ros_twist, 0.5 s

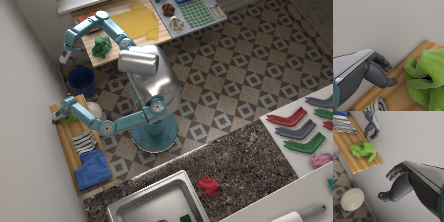R 455 -337 1103, 0 0 -100, 93 38 0, 51, tips 15 14 124, 21 80 126, 4 80 125. L 620 -29 1011, 0 1 -100, -100 1 0, 31, tips 15 -24 124, 21 -70 126, 4 -70 125. Base. Camera 296 772 2539, -19 -35 -92, -91 41 3

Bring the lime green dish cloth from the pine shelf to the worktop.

right_twist: {linear: {x: 0.000, y: 0.000, z: 0.000}, angular: {x: 0.00, y: 0.00, z: 0.00}}
right_gripper: {position: 0.052}
right_thumb: {thumb_x: 0.000, thumb_y: 0.000, thumb_z: 0.000}
right_index: {index_x: 0.000, index_y: 0.000, index_z: 0.000}
right_middle: {middle_x: 0.000, middle_y: 0.000, middle_z: 0.000}
left_twist: {linear: {x: 0.008, y: -0.024, z: -0.024}, angular: {x: 0.00, y: 0.00, z: 0.00}}
left_gripper: {position: 0.031}
left_thumb: {thumb_x: 0.000, thumb_y: 0.000, thumb_z: 0.000}
left_index: {index_x: 0.000, index_y: 0.000, index_z: 0.000}
left_middle: {middle_x: 0.000, middle_y: 0.000, middle_z: 0.000}
cmd_vel: {linear: {x: 0.000, y: 0.000}, angular: {z: 0.000}}
